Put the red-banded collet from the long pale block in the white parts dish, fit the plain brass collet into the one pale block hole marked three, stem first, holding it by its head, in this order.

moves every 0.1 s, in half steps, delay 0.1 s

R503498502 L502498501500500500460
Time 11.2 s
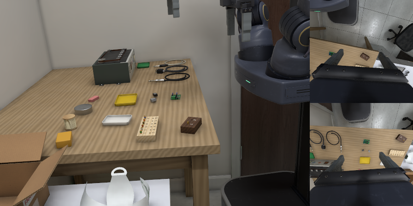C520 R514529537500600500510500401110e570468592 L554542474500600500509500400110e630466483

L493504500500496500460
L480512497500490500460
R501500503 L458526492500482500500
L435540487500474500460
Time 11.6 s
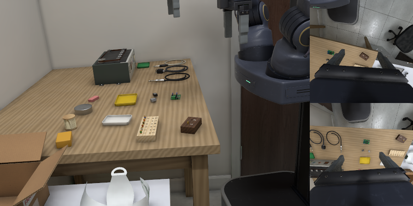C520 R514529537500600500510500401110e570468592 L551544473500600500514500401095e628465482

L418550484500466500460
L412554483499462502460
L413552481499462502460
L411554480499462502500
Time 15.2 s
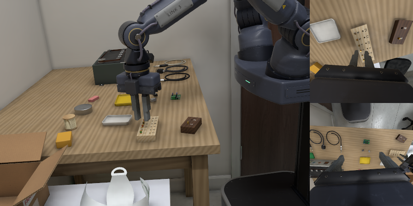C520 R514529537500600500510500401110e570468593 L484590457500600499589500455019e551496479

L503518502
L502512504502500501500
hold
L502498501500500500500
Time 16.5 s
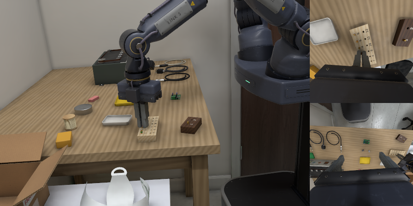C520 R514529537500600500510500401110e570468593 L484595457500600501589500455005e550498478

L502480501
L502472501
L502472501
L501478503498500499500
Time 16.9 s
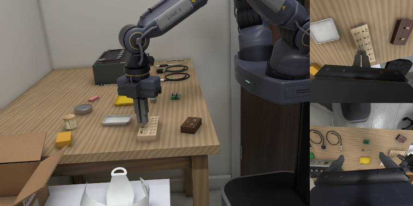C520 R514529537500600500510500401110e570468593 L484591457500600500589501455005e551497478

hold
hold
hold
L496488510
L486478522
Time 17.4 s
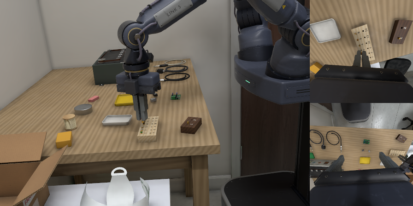C520 R514529537500600500510500401110e570468593 L484590457500600500589500455005e551496479

L468472544
L454476563
R501498503 L443486575
L440500578
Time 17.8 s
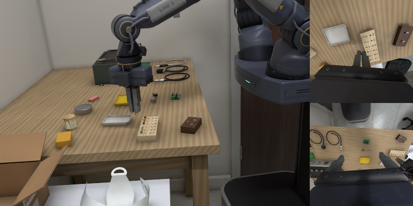C520 R514529537500600500510500401110e570468593 L477585465500600500589500455005e548497483

L443522573
L453540560
L470542540
L485534524
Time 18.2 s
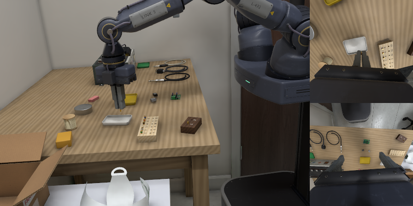C520 R514529537500600500510500401110e570468593 L465589479501600500589499455005e540507491

L496516510
L501504503
hold
hold
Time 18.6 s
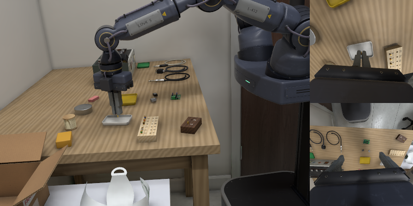C520 R514529537500600500510500401110e570468593 L463594482500600500589500455005e537511492

L502508501
L502516501
L502516501
L502506501500500500514
hold
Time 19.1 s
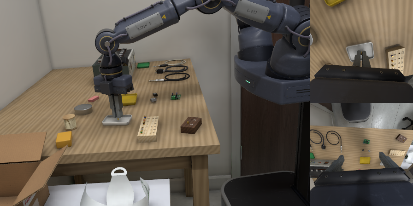C520 R514529537500600500510500401110e570468593 L463597482500600500589500455005e537512492

hold
hold
hold
hold
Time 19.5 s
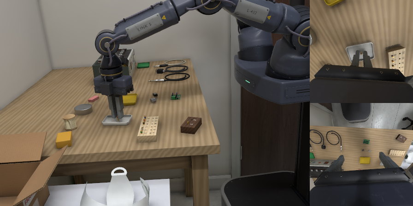C520 R514529537500600500510500401110e570468593 L463597482500600500589500455018e537513492

hold
hold
L502482501
L504462500499502502500
L515440495501510503500
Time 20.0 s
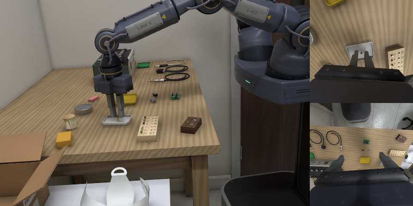C520 R514529537500600500510500401110e570468593 L463595482500600500589500455019e537512492

L528432489500518500500
L541448481500526500500
L550472477500534500500
L554490475500536500500
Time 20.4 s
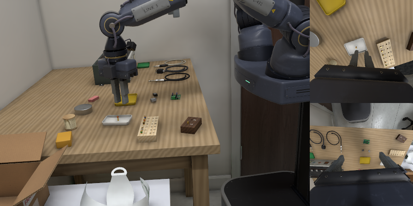C520 R514529537500600500510500401110e570468593 L469584479499600500582501442019e543502490

L555496476500538500500
L555498476501538498500
L555498476499538497500
L555498476498538499500
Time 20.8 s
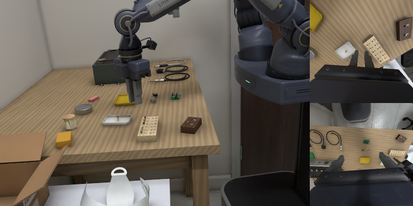C520 R514529537500600500510500401110e570468593 L480583474500600500563500422019e551493485

L555498476500538500500
L555498473500536500500
L554498475500536500500
L554498475500538500500
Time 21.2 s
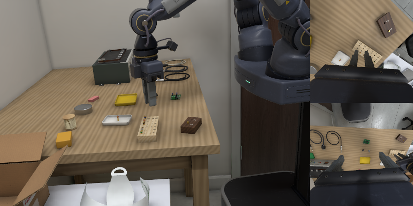C520 R514529537500600500510500401110e570468593 L491583468500600500539500408019e559487479

L555498476500538500500
L555498476500536500500
L556500474500536500500
L560506472500536500500
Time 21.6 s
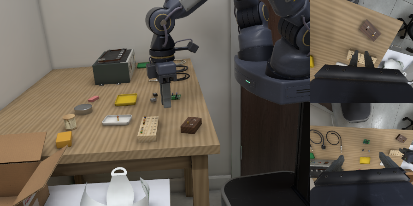C520 R514529537500600500510500401110e570468593 L503583463499600500513500401019e567483475

L560514472500534500500
L553520476498524499500
L537522486498512499500
L520514494
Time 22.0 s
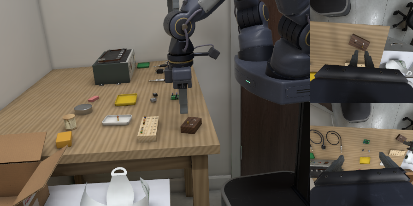C520 R514529537500600500510500401110e570468592 L514587457500600500492500400019e575480470

hold
hold
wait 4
L501508503
L502516504
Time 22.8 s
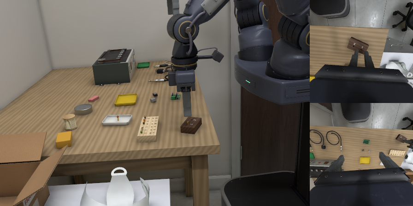C520 R514529537500600500510500401110e570468592 L515588456500600500492500400019e575480470

L503524502
L503524502
L502522501
L502516501
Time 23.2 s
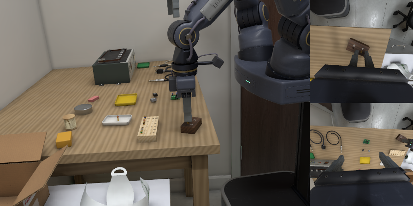C520 R514529537500600500510500401110e570468593 L515593456500600500492500400019e573482469

hold
hold
hold
L502498504500500500481
hold
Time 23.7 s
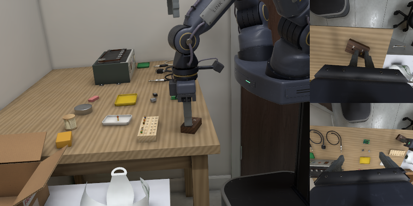C520 R514529537500600500510500401110e570468593 L515595456500600500492500400019e572483469

L501498503
hold
hold
hold
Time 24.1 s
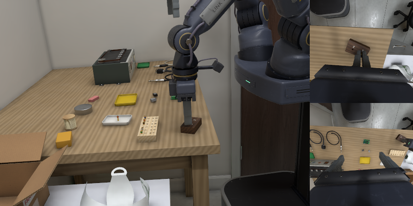C520 R514529537500600500510500401110e570468593 L515595456500600500492500400005e572483469

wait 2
L502490501
L502480501
L501472503
L502470504
L502478501
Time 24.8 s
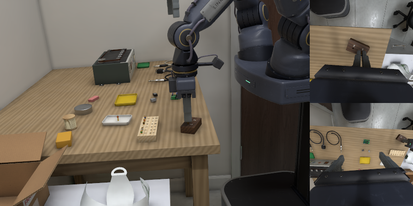C520 R514529537500600500510500401110e570468593 L515592456500600500492500400005e573482469

L502490501
hold
hold
hold
L493490503
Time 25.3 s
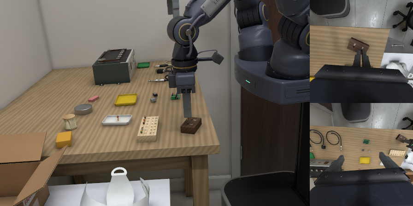C520 R514529537500600500510500401110e570468592 L515590456500600500492500400005e574481470

L479480503
L455474505
L431474504
L415482504
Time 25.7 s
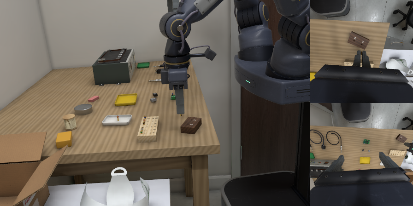C520 R514529537500600500510500401110e570468593 L509586457500600500492500400005e572481470

L411496503
L411510506
L419522506
L446524504
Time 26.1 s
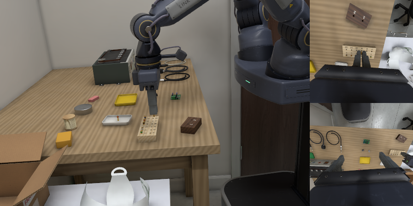C520 R514529537500600500510500401110e570468593 L490586457501600500492500400005e560491471

L468522501
L489510503
hold
hold
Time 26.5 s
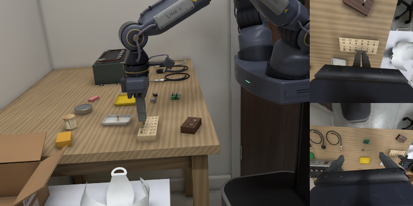C520 R514529537500600500510500401110e570468593 L484590457500600500492500400005e553498472

hold
hold
hold
L502498501
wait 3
L502502501
L502506501
L502508501
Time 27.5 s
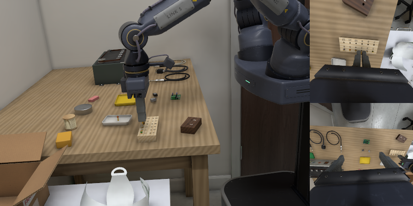C520 R514529537500600500510500401110e570468593 L484590457500600500492500400005e553498472

L502506501
L502506501
L502504501
L502504501
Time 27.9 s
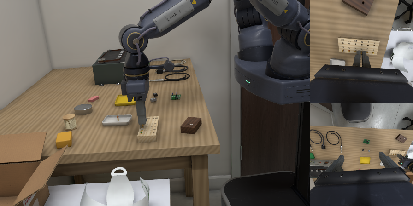C520 R514529537500600500510500401110e570468593 L484592457500600500492500400005e553499472

hold
L502504504
L502506504
L502510504
L501512503
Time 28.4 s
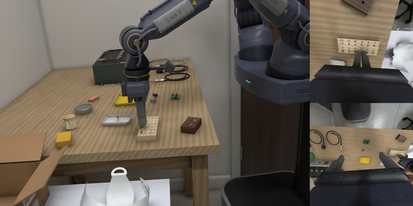C520 R514529537500600500510500401110e570468593 L484593457500600500492500400005e552499472

L502498501500500500500
L502498501
hold
hold
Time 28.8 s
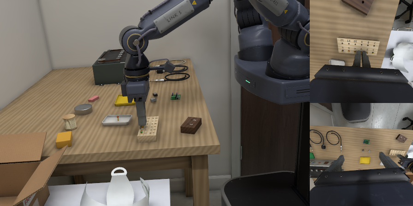C520 R514529537500600500510500401110e570468592 L483593457500600500492500400005e553499472

hold
hold
L502494504
L502492504
hold
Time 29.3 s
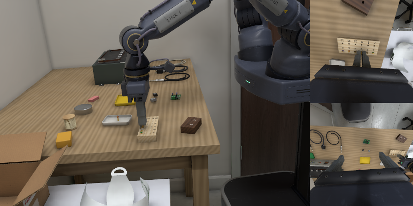C520 R514529537500600500510500401110e570468593 L484593457500600500492500400005e553499472

L502494501
hold
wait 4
L501500503
L501502503
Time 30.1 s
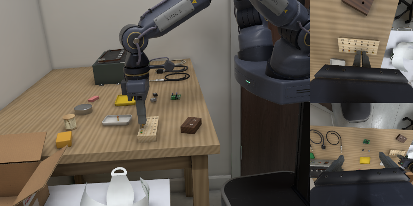C520 R514529537500600500510500401110e570468593 L484592457500600500492500400005e553498472

L501504503
L501504503
hold
L501504503
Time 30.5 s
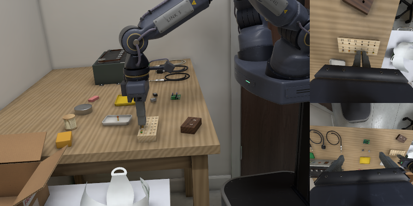C520 R514529537500600500510500401110e570468593 L483593457500600500492500400005e552499472

L502506501
L502510501
L502514501
L502498501
